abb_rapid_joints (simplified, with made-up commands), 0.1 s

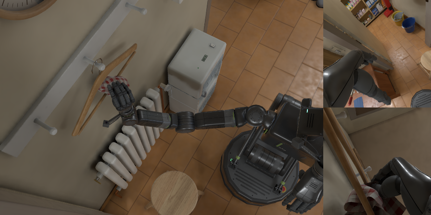R joints 76 55 14 54 12 47 -72, 370 -737 1407, -32 -57 75, 37 65 66, 0, tips 15 38 124, 22 49 125, 2 46 125, -13 47 122, -28 49 109. L joints 170 -9 -103 28 126 -115 41, 360 -27 1393, -9 0 -100, -100 0 9, 96, tips 15 12 123, 21 -106 124, 4 -106 125, -13 -107 122, -28 -104 102. Torso joints 191. Camera 661 -285 2447, -28 -22 -93, -52 85 -5
T_ROB_R: MoveAbsJ [75.9,54.8,13.6,54.3,12.0,47.4,-71.6], v10, fine, tool0;
T_ROB_R: g_MoveTo 0.0;
T_ROB_R: Set_thumb [14.7,38.1,123.9];
T_ROB_R: Set_index [21.6,49.5,125.4];
T_ROB_R: Set_middle [2.4,46.5,124.7];
T_ROB_R: Set_ring [-12.7,46.6,121.8];
T_ROB_R: Set_little [-27.7,49.2,109.0];
T_ROB_L: MoveAbsJ [169.5,-8.6,-102.7,28.2,125.6,-114.9,40.6], v10, fine, tool0;
T_ROB_L: g_MoveTo 96.0;
T_ROB_L: Set_thumb [15.0,12.0,123.1];
T_ROB_L: Set_index [21.1,-105.6,124.2];
T_ROB_L: Set_middle [4.0,-106.2,125.3];
T_ROB_L: Set_ring [-12.6,-106.9,121.5];
T_ROB_L: Set_little [-28.2,-104.3,102.2];
Set_torso [191.4];

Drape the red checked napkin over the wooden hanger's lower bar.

T_ROB_R: MoveAbsJ [75.0,50.1,18.7,59.7,14.9,40.6,-74.8], v300, fine, tool0;
T_ROB_R: Set_thumb [18.4,65.5,111.1];
T_ROB_R: Set_index [19.0,32.2,117.3];
T_ROB_R: Set_middle [4.6,39.3,120.8];
T_ROB_R: Set_ring [-12.7,47.3,121.8];
T_ROB_R: Set_little [-27.6,49.1,109.0];
